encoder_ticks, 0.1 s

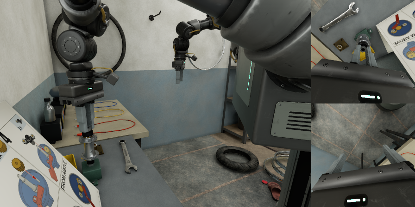R joints -19 125 14 117 -67 26 133, 396 -495 1008, 0 0 -100, 0 100 0, 110. L joints 116 20 -116 98 -71 22 162, 541 175 960, 0 0 -100, 6 100 0, 17. Torso joints 666. Camera 231 547 1146, 28 -92 -26, -96 -29 1
1837,3474,2210,3379,1286,2342,3557,110,3368,2281,734,3160,1240,2299,3892,17,666

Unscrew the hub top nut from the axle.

1837,3473,2210,3379,1286,2341,3556,110,3368,2281,734,3159,1239,2300,3892,32,666
